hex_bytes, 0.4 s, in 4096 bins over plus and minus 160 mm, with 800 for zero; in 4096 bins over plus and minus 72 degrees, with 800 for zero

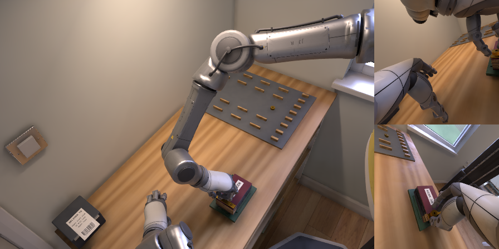R 33 871 453, 0 100 -1, 100 0 4, 22, tips 15 32 134, 26 70 135, 7 70 135, -11 43 71. L -145 890 399, 6 94 33, 24 31 -92, 104, tips 9 10 133, 25 -112 135, 6 -113 135, -11 -113 131. Base. Camera 956, -6 75 66, 100 9 0

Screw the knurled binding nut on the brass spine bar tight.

7F08078057F880532EC9E8008008008008008008008008008008008007FF8047FE800800800000800800800800800800800800800800800800800800800
